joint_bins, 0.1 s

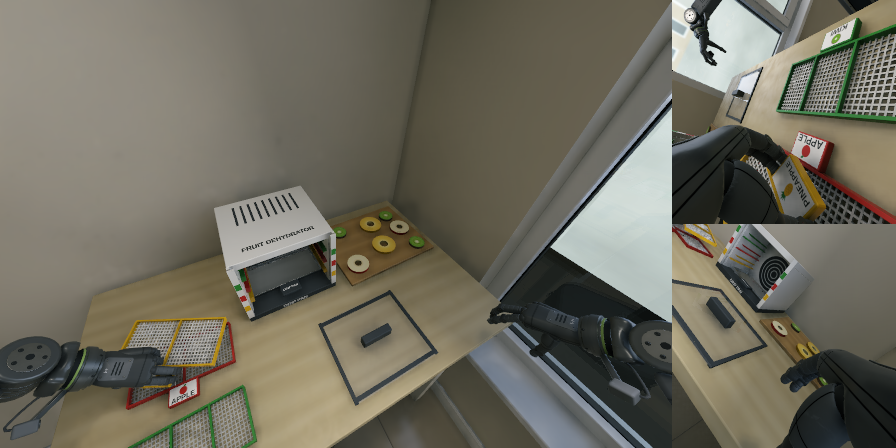R joints -36 44 40 120 91 -67 -48, 341 -381 112, 15 13 -98, 74 65 20, 77, tips 12 -6 104, 20 84 106, 5 83 106, -8 34 55, -18 33 50. L joints 67 99 -106 116 126 -37 -112, 311 364 50, 28 1 -96, 1 100 1, 52, tips 13 -9 105, 20 -73 105, 5 -73 105, -8 -36 47, -19 -36 43. Torso joints 822. Base. Camera 135 -3 619, 75 -3 -67, -4 -100 0

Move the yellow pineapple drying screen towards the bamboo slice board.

128 128 128 128 128 128 128 240 128 128 128 128 128 128 128 128 128 128 128 128 128 128 128 121 127 128 144 109 132 137 118 128 128 128 128 128 128 128 128 128 128 128 128 128 128 128 128 128 128 128
